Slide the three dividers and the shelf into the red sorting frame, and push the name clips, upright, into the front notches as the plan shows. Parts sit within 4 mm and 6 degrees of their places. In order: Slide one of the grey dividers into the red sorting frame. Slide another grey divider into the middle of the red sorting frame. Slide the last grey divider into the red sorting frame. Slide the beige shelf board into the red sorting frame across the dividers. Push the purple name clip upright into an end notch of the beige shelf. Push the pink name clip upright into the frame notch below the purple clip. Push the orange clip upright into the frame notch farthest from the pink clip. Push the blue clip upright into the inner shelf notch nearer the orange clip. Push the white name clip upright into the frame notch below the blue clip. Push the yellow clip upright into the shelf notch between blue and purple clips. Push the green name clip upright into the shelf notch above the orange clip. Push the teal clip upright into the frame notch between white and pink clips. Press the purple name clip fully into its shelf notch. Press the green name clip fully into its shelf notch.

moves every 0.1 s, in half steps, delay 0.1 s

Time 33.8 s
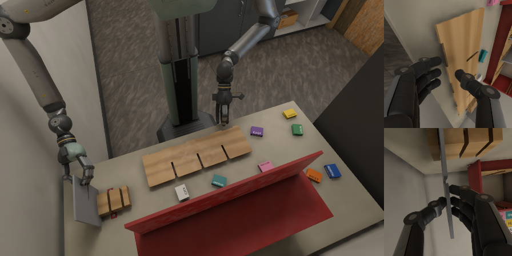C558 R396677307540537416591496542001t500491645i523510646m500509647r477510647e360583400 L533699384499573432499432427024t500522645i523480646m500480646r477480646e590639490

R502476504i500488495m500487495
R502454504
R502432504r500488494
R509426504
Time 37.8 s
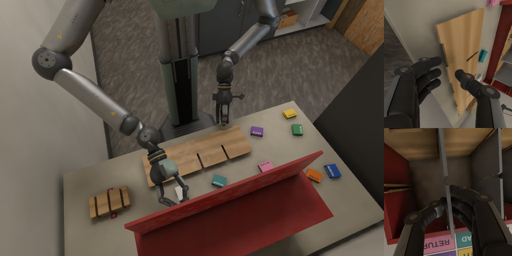C558 R486663282543534416589495544000t500492644i523509646m500509647r477509646e395598371 L533699384499573432499432427024t500522645i523480646m500480646r477480646e590639490

R508502477
R504504486
R503504494
hold
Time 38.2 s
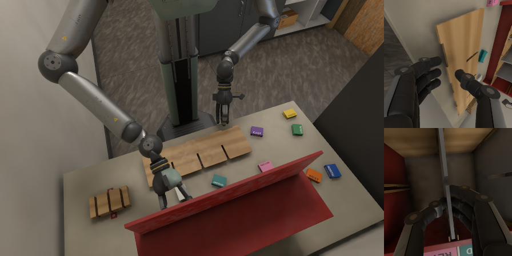C558 R489663276543534417589495545000t500492644i523509646m500509647r477509646e399599369 L533699384499573432499432427024t500522645i523480646m500480646r477480646e590639490

hold
hold
Rt500510495i500494497m500493497r500494497
R500506496t500499500i500499500m500499500r500499500
Ri500501500m500501500r500501500
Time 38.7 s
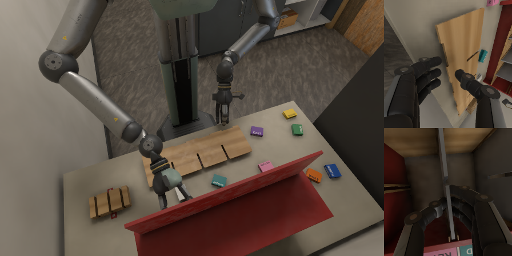C558 R488663276543534417589495544001t500491644i523510646m500510647r477510646e399599369 L533699384499573432499432427024t500522645i523480646m500480646r477480646e590639490

hold
Rt500500499i500501500m500501500r500501500
R498496505t500499500i500501500r500501500
Rt500495500i500505500m500505500r500505500
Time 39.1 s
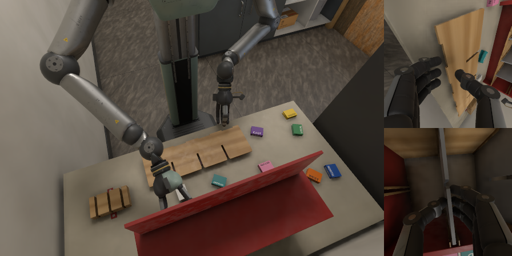C558 R489664275543535417589495544004t500489644i523512647m500511647r477512647e400599369 L533699383499573432499432427024t500522645i523480646m500480646r477480646e590639490

R498496508t500489500i500509500m500509499r500509500
R493498524
R487500546i500505500r500505500
R474502574498498505500m500502500
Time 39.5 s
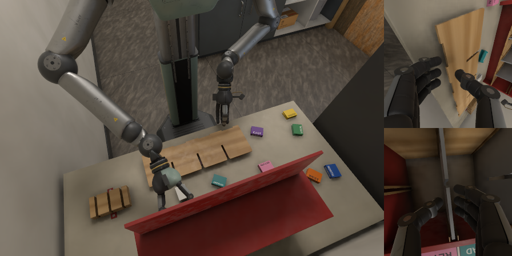C558 R487664280543534417590496544022t500480645i523520647m500520646r477520647e396599371 L533699384499573432499432427024t500522645i523480646m500480646r477480646e590639490

R464504595498494513500e447484525
R457514604494484531500
R458524601490476549500
R457530597486470558500
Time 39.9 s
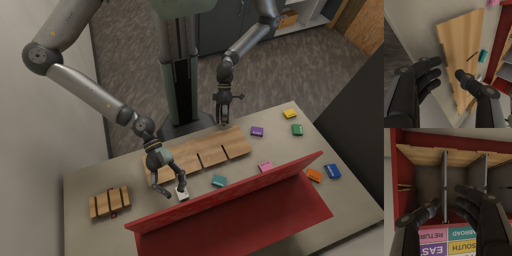C558 R478667301543541420583517553024t500478644i523520647m500520647r477520647e384595377 L533699384499573432499432427024t500522645i523480646m500480646r477480646e590639490

R458530594487464560500
R458532594487462560500e461472521
R460532593486460558500e467474518
R456534595486456558500e467478523
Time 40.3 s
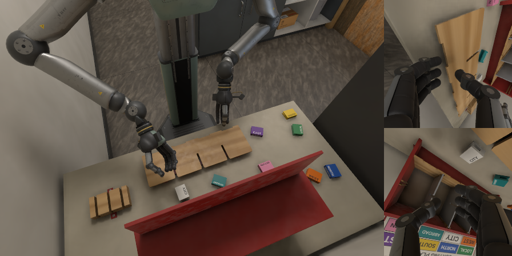C558 R470674319544552426555550567024t500478644i523520647m500520647r477520647e378591381 L533699384499573432499432427024t500522645i523480646m500480646r477480646e590639490

R456532595487454555500e467482527
R458532594488452552500e471482525
R458534594488450552500
R458532594486450549500
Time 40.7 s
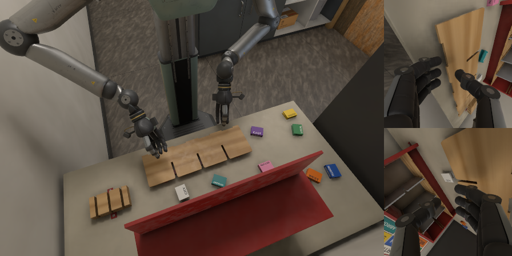C558 R461681340544564437504569572024t500478644i523520647m500520647r477520647e370586386 L533699384499573432499432427024t500522645i523480646m500480646r477480646e590639490

R461536590487450546500e472498536
R466550576489456538500e487508521
R475562557492466527500e503522505
R489558529496482514500e510532501
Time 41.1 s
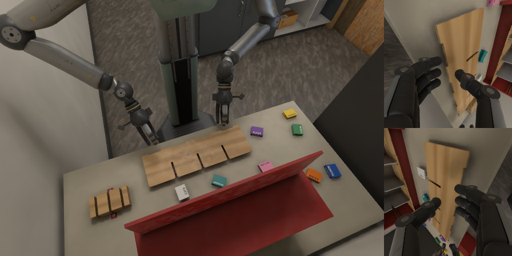C558 R453693359543573446456569558024t500478644i523520647m500520647r477520647e366587392 L533699384499573432499432427024t500522645i523480646m500480646r477480646e590639490

R499548510
R502528504
R501506502500500500500
hold
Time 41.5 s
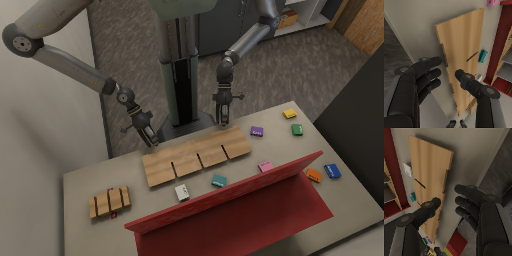C558 R452700360543573447454568557024t500478644i523520647m500520647r477520647e368592392 L533699384499573432499432427024t500522645i523480646m500480646r477480646e590639490

hold
R502510492 L503514501
R505522481 L507528496
R508524477 L509532491
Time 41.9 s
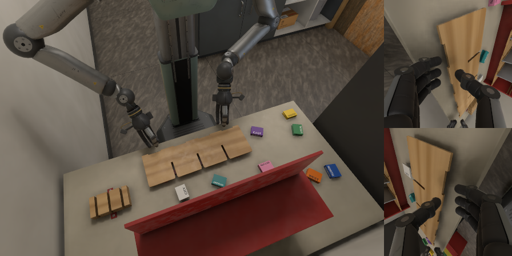C558 R452702358543573447454568557024t500478644i523520647m500520647r477520647e369592392 L533701384499573432499432427024t500522645i523480646m500480646r477480646e589639490

R508520477 L509528488
R508512477 L510518485
R508504477 L508506482
R507500480 L507500480
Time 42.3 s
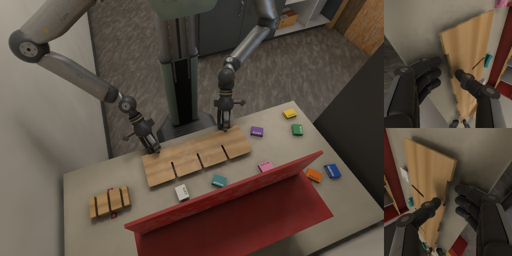C558 R454706353543573447454568557024t500478644i523520647m500520647r477520647e372595389 L535706380499573432499432427024t500522645i523480646m500480646r477480646e589640488

R507498480 L509500479
R509498479 L509498479
R511498478 L510498481
R509498479 L510498481
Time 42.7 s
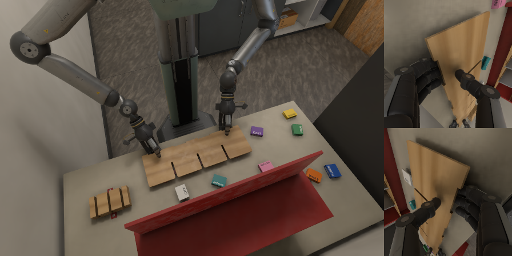C558 R456706348543573447454568557024t500478644i523520647m500520647r477520647e373595387 L537707375499573432499432427024t500522645i523480646m500480646r477480646e589640485

R508496482 L508498482
R506496490
L503498496
Ri500499500 Lm500502500
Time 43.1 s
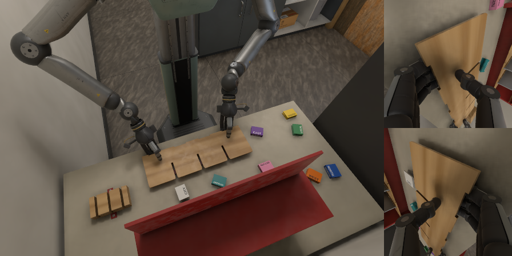C558 R457706345543574448454568557025t500478644i523521647m500521647r477520647e374595386 L538706372499574432499432426025t500522645i523480646m500479646r477480646e589640483

Rm500498500 Li500500501
Rt500501501m500499500r500498500 Lt500498500i500499500m500500501r500501500
R502496499496500497500t500504501i500500499r500495500 L502498499496500500500t500495500r500504500
Rt500504500i500500499 L502496499494500501500t500495500m500499500
R500494500495500496500t500505500i500501500r500495500 L503496501493500499500t500495500m500501500r500504501
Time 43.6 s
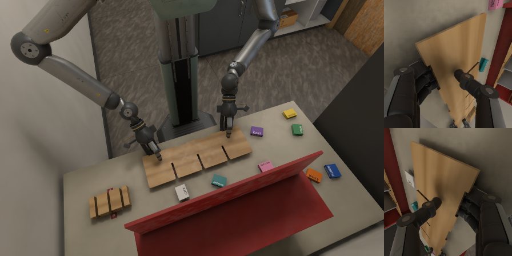C558 R457706345544573447454569556025t500480645i523520646m500523647r477518647e374595386 L538706372499573431499431427025t500519645i523479646m500477647r477482646e589640483

R500492500495500496500t500506500r500499500 L503494501493500499500t500495500r500499500
R501492502494500497500m500498499 L501494502493500499500t500495500m500502499
R501492502494500497500t500505500 L501492502493500499500t500495500m500502499
R501492502495500496500t500506500 L502492504t500495500
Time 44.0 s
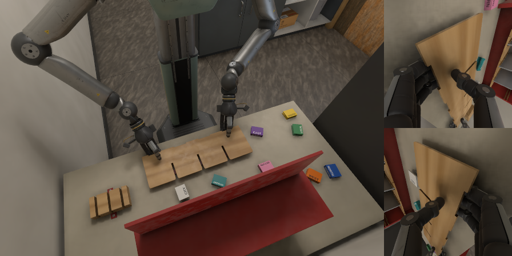C558 R457704345546569444456572554021t500486645i523521646m500525647r477517647e374596387 L538705372499569428499428431021t500513645i523479646m500474647r477482646e589640484

R499492503495500496500t500506500m500498499r500499499 L502494504494500501500t500495500m500502499
R499494503495500496500t500505500 L502494504494500501500t500495500
R499494503495500496500t500501499r500498499 L502494504493500499500t500499499
R501494502494500497500t500505497i500497499m500495499r500494498 L501494502t500496497i500502499m500504499r500503499
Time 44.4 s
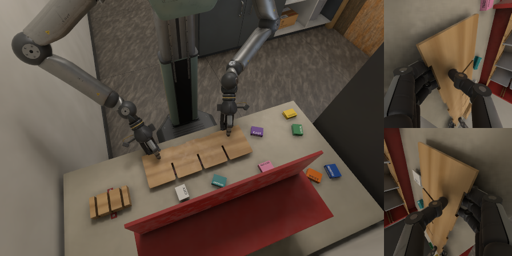C558 R456703345547567442458575552016t500491645i523521647m500525647r477518647e374596388 L538704372499567426499426433017t500509645i523479646m500474647r477481646e589640485

R501492502494500497500t500513493i500492498m500490498r500490497 L502494504493500499500
R500490504488500491500t500519489i500488496m500486496r500486495 L500492504484500500500
R498488505482500485500m500485495 L501490506476498502500i500501500
R498488505479500482500t500514492i500489496m500485495r500486495e510528506 L501488506473498501500t500499500
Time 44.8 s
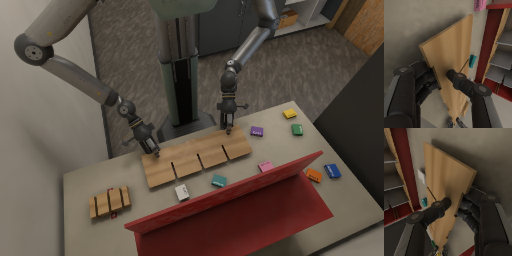C558 R456702346551558437463581545006t500499641i523518646m500522646r477516646e374599390 L538702373499558418500418442015t500506642i523480645m500474647r477482646e588640487

R499488503476500481500t500512494m500488497r500485495 L503488505472500499500t500498500i500501500m500505499
R498490508479500482500i500488497m500494499 L503490505470500499500t500499500m500505499
R497488506479500482500t500507497i500492498m500497500r500489496 L503488505470500499500m500506499
R497490506479500482500i500493498m500499500r500490496 L503488505470500500500t500499500i500501500
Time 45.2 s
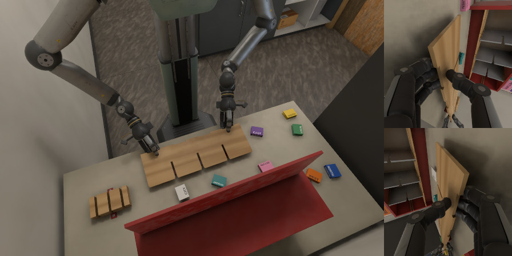C558 R456699346557542430474591533001t500497642i523517646m500516645r477514646e376605391 L538700374499542409499409458016t500505643i523481646m500471647r477483646e587641490

R498492508479500482500r500491497 L501492506470500500500t500498499m500506499r500502500
R498490508477500483500t500510494 L500492509472500499500t500497499i500502500m500504500
R498486508477500483500t500512493i500492497m500497499r500490496e516544532 L500488509472500499500t500496498i500503499m500503499r500503499
R499474503479500487500t500514492i500490497m500496499r500489496e502530533 L502474504476498497500t500495498i500504499m500503499r500504499
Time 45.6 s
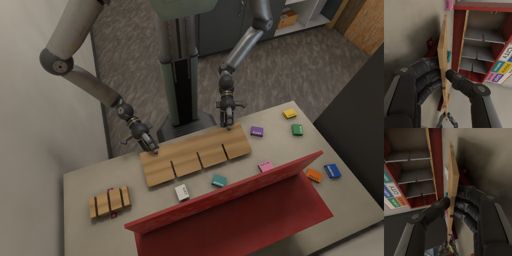C558 R455697347562522425486597517002t500496643i523517646m500517645r477513646e380614395 L538698375498522403499403478007t500504642i523481646m500480646r477484646e583642492

R502458495481500490500t500515491i500489496r500489495e493510524 L504460495479498495500t500495498i500505499m500503499
R508450473485500494500t500517490i500488496m500495498r500488495e488496511 L509450475485500494500t500494498i500506499r500504499
R512448455488500495500i500488496e490488499 L513448454488500495500t500494497i500507498m500502500r500505499
R515452439489500497500 L516454438492500498500t500492497i500508498m500503500
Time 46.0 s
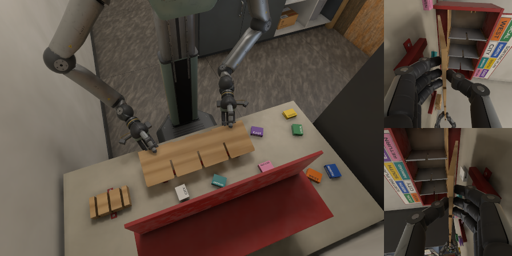C558 R456688343562509422492600505002t500496643i523517645m500516645r477513646e379617400 L539689371499509400496400491004t500503642i523481646m500482645r477485646e581643491

R516454430 L519456430495500498500t500491496r500506498
R518456429495500498500 L518456429495500498500i500509498m500504499r500507498
R516456430 L518456429495500498500t500489494i500510497m500505498
R515456432495498498500 L517456431495500498500i500511497r500508497
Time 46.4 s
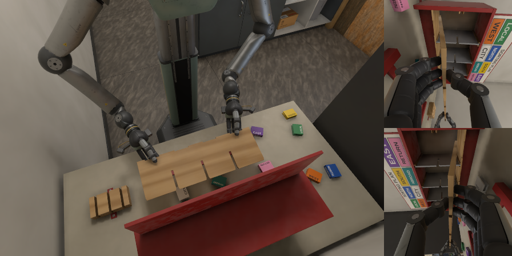C558 R460678325562504422494600500002t500496643i523517645m500516645r477513646e379612395 L543678353500504400495400496002t500503643i523481646m500483645r477485646e583643480

R515456432 L518458433496500497500t500488493r500509497
R514462442497500499500 L515464444496502497500t500487493m500505499
R511472457497500499500 L513472457
R506484478497500499500 L507486480t500486492i500512496m500506498r500510497
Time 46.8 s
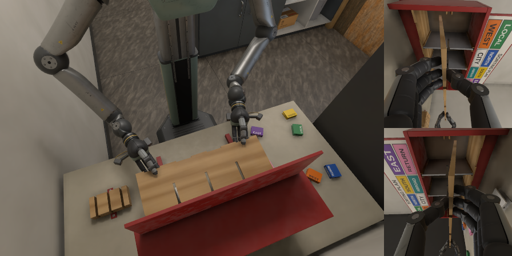C558 R462671313563502422495600498002t500496643i523517645m500516645r477513646e379610391 L546671341499501400494400499002t500503643i523482646m500483645r477486646e584642473

Lt500485492m500507498
L501498506t500484491i500513496r500511496
hold
L501498502497500499500t500483490i500514495m500508497
